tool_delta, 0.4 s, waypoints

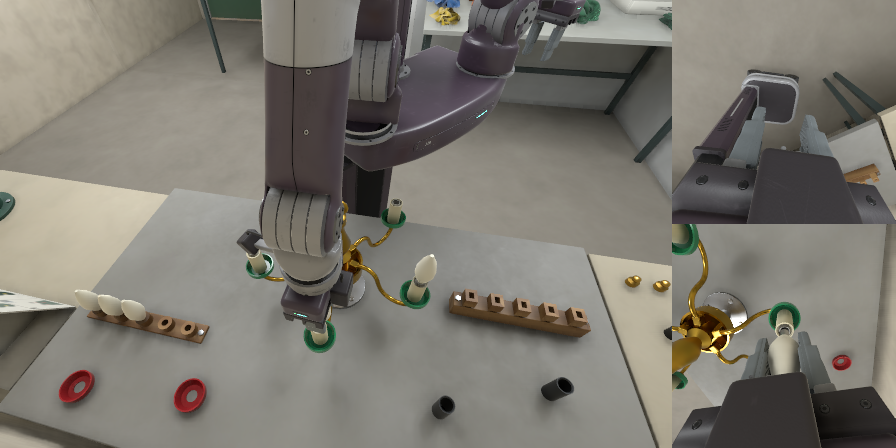R -35 434 199, 1 100 5, -27 5 -96, 33. L 524 340 876, 0 100 0, 57 0 -82, 42. Base. Camera 670, -2 76 65, 100 3 0

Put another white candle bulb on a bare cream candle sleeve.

R491499514499499500490 L500500500 B500500500
